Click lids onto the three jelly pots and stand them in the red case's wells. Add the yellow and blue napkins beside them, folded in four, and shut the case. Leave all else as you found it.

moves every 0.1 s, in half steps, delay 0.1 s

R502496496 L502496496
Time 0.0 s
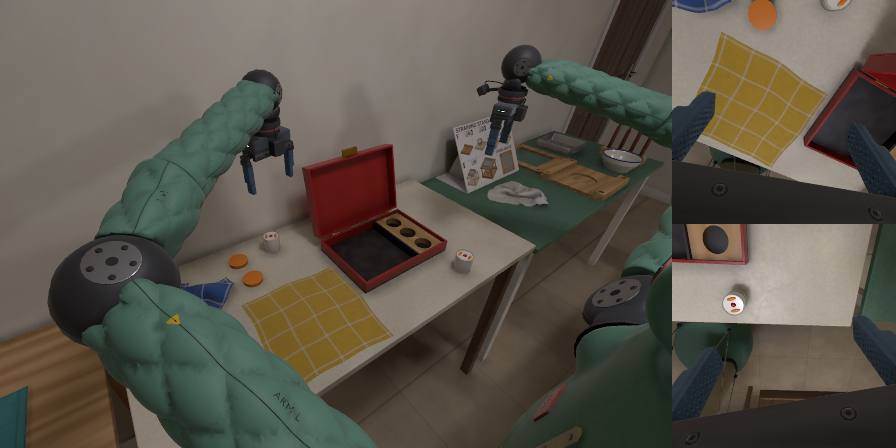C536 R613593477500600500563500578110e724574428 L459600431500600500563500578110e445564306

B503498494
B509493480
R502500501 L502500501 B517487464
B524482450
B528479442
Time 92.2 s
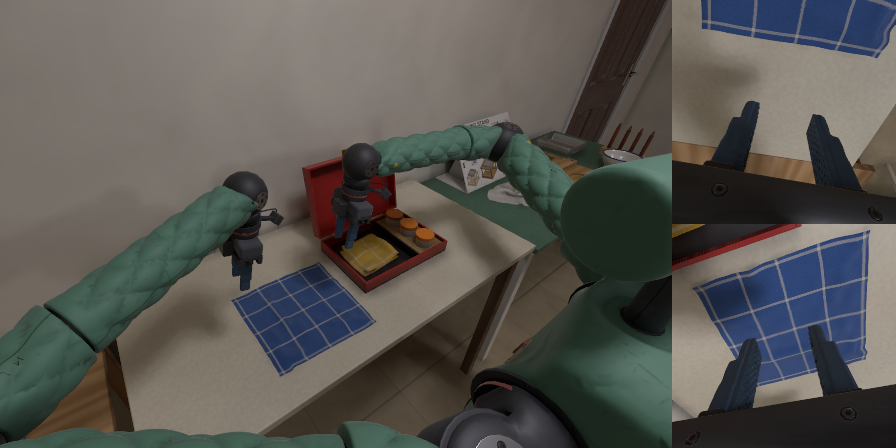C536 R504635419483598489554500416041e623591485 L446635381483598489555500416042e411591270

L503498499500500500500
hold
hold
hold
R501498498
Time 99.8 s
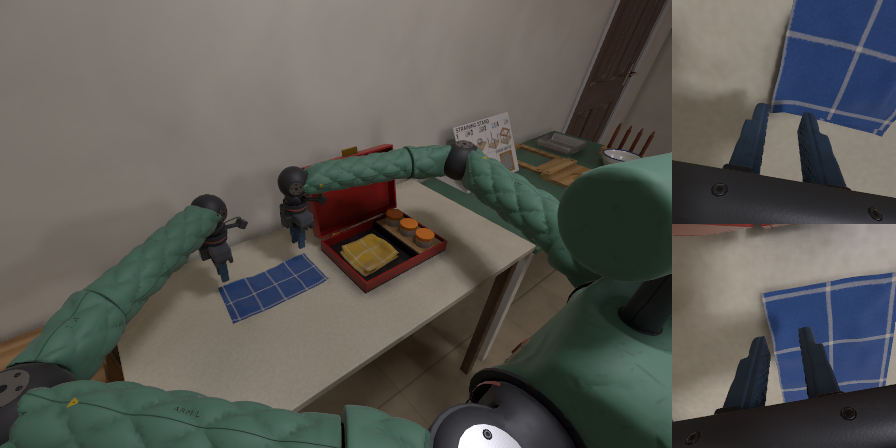C536 R469663451500600498569498428026e593603478 L420667418498600499557500418026e409602293

R486442452493448501500 L504440482495500506500e502480505
R486452448491448500514 L505444478495500506506e502484505
R487452450491450500500 L505446478495500506500e503482503
R485452450493450501509 L506446476495500506504e503482503
R486452448492448503500 L507444475494500508500e503480499
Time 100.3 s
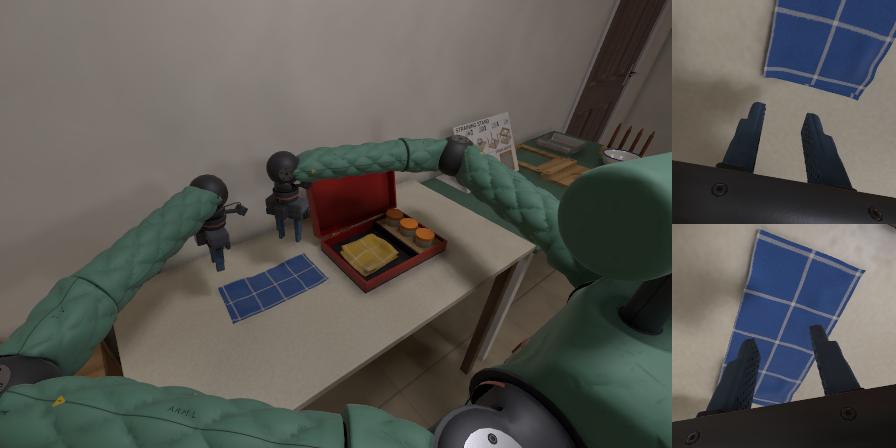C536 R465649439502600491595495470043e587598475 L420652413492600494557500418032e410595290

R487450446492448503509 L508444473494500508503
R488454449493450501500 L507448475495500506500
R489456451493450501509 L506454476495500506503
R490460454491450500500 L505458478495500506500
R491462461491450500500 L506462481495500506500
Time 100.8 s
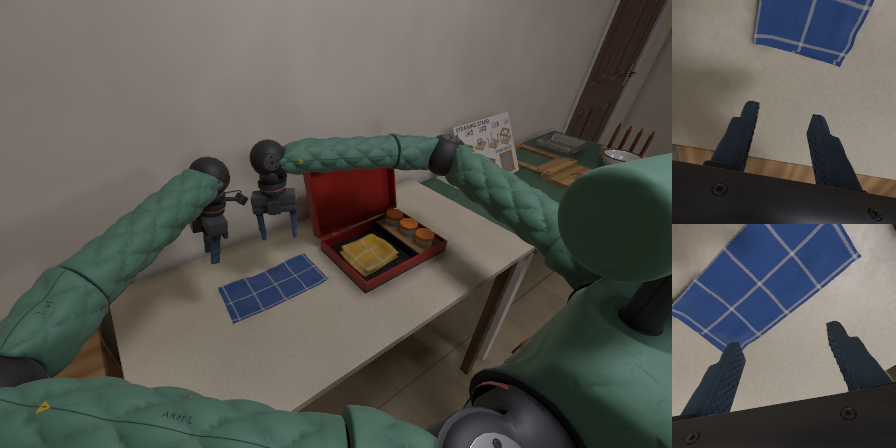C536 R461637425506599486598497519070e578595470 L421638406485598490557500418042e410590287

R493468466493450501500 L506466483495500506500
R496474474493452501500 L504470486495500506500
R500484485496470500500 L504482491
L503492497
R503498499
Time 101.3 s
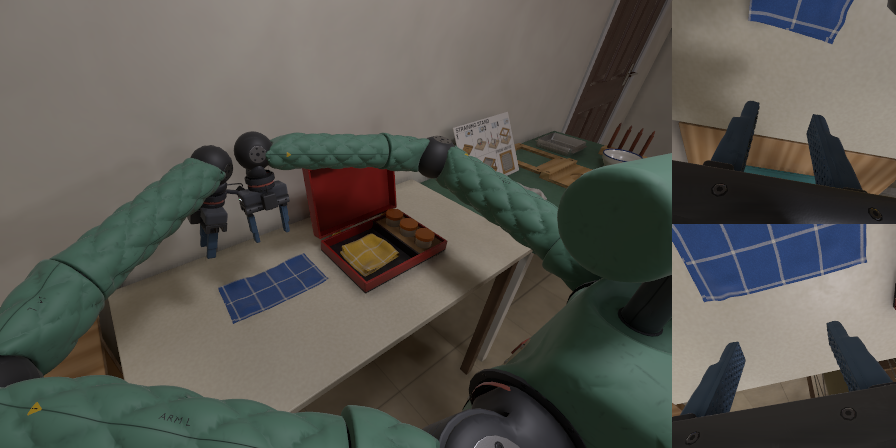C536 R459630417512598483582499557070e571595466 L422631402480597486557500418042e411587286

hold
hold
hold
R499534506505498504500
R493572515507498508500
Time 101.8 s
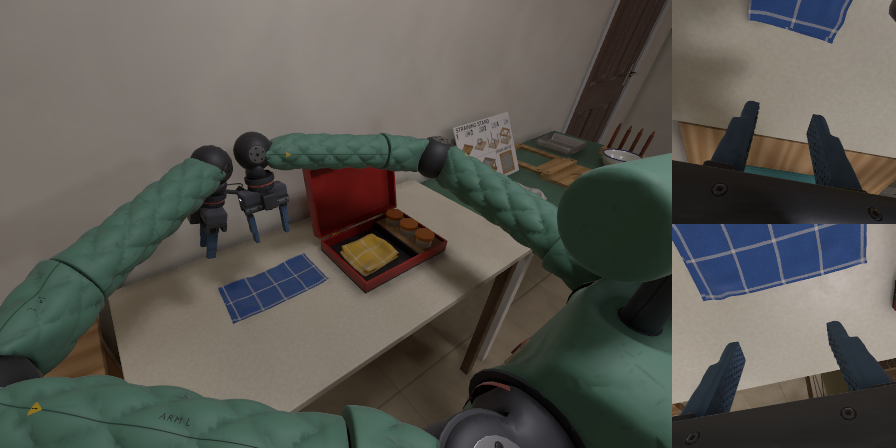C536 R459630417512598484582499557070e571595466 L422631402480597486557500418042e411587286

R491596520507498508500
R490604522508498506500
R493606521510498507500e497548501
R494604517509498509500 Le500498509
R493600515509498509500
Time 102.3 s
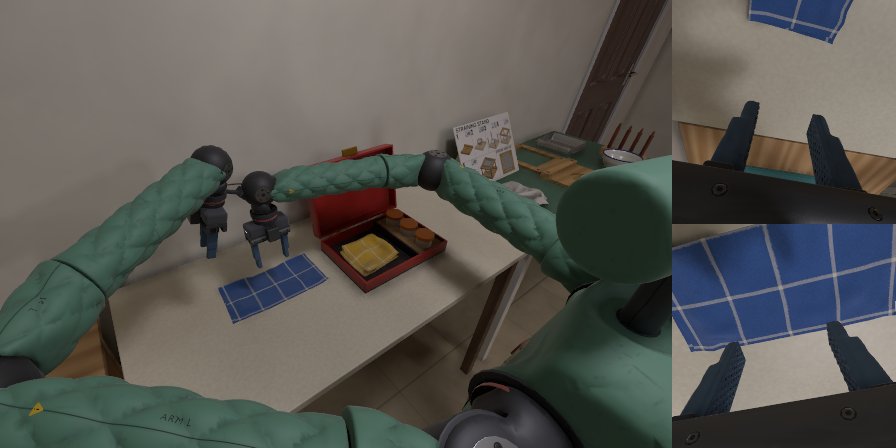C536 R456658422506600492581500559070e572606468 L422631402480597486557500418042e411587286

R495592511509498509500
R499578506510498507500
R501552503508498506500
R500536500
R503522499
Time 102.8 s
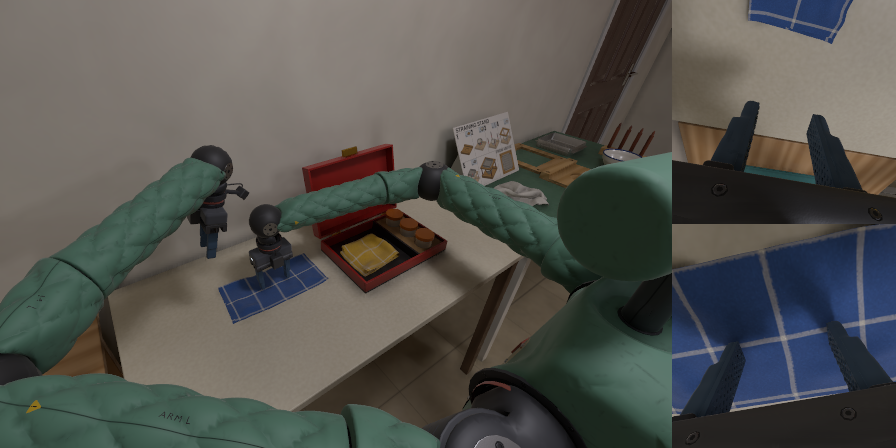C536 R454680425500600500580500560070e573615469 L422631402480597486557500418042e411586286

R503508499
R503504499500500500490
hold
R503504499500502500490
R503504499500504500490
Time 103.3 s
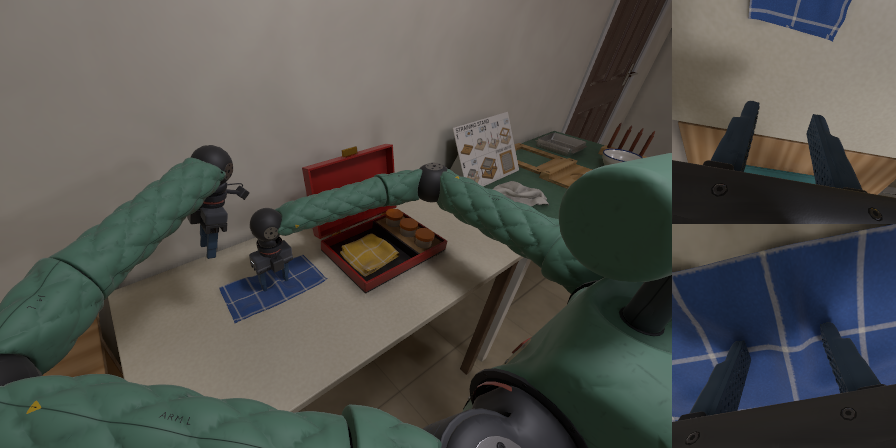C536 R454681425500600500580500560060e573617469 L422631402480597486557500418042e411586286

R503504499500504500490
R504504500500502500490
R504504500500502500490
R503504499500502500490
R503504499500504500490
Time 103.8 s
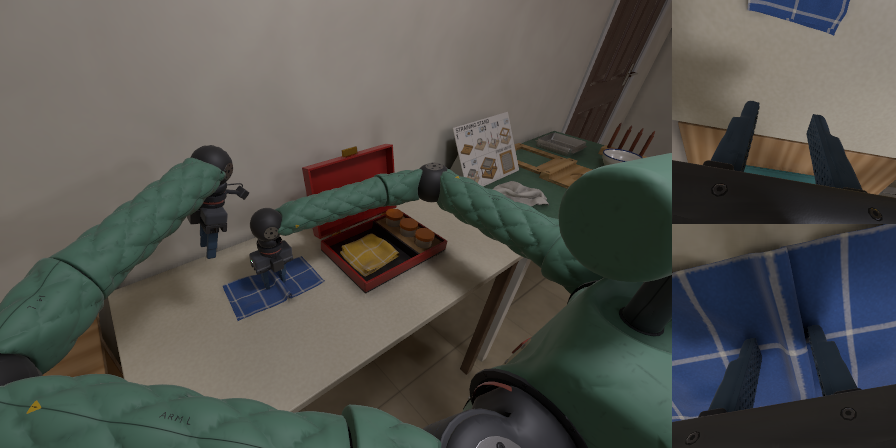C536 R454681425500600500581500558041e573617469 L422631402480597486557500418042e411586286

R503504499500504500490
R503504499500502500490
R503504497500502500490
R505504498500504500490
R504504500500504500490
